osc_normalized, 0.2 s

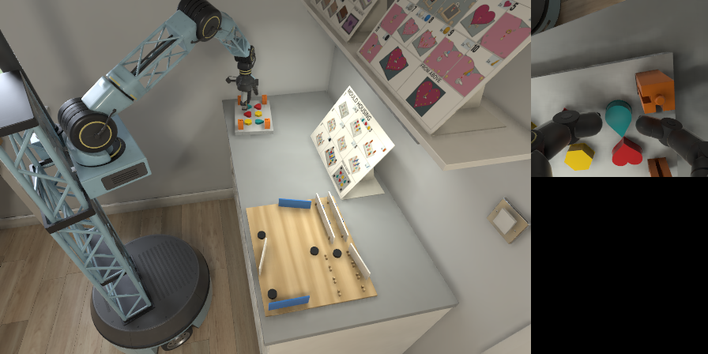R 807 269 39, -1 -4 -100, 70 71 -4, 37, tips 0 -31 158, 30 122 159, 0 29 160, -30 121 160. Camera 50 -967 966, 41 57 -71, 82 -57 1

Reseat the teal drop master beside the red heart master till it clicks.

[0.027, 0.011, 0.042, 0.025, -0.024, -0.160, 0.52, 0.000, 0.000, 0.000, 0.000, 0.006, -0.003, 0.000, 0.000, 0.000, 0.000, 0.000, 0.000]
